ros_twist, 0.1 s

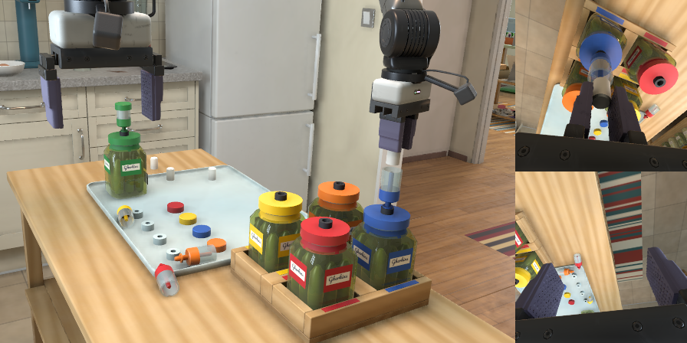R 518 10 1190, 0 0 -100, 0 -100 0, 94. L 461 498 1091, 0 0 -100, 26 -97 0, 21. Base. Camera 1127 -144 1330, -82 47 -32, 49 87 4

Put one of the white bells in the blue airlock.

right_twist: {linear: {x: 0.000, y: 0.000, z: 0.000}, angular: {x: 0.00, y: 0.00, z: 0.00}}
right_gripper: {position: 0.094}
left_twist: {linear: {x: 0.002, y: 0.000, z: -0.034}, angular: {x: 0.00, y: 0.00, z: 0.00}}
left_gripper: {position: 0.017}
cmd_vel: {linear: {x: 0.000, y: 0.000}, angular: {z: 0.00}}
